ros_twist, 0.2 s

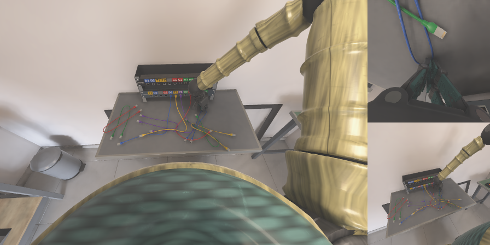R 711 -169 26, 22 -32 -92, 82 57 0, 3. Base. Head -3 54. Camera 124 -4 673, 59 -3 -81, -5 -100 0

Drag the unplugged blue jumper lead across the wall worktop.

twist: {linear: {x: 0.002, y: 0.006, z: 0.094}, angular: {x: 0.01, y: 0.01, z: -0.04}}
gripper: {position: 0.000}
cmd_vel: {linear: {x: 0.000, y: 0.000}, angular: {z: 0.00}}
head: {pan: 0.00, tilt: 0.00}
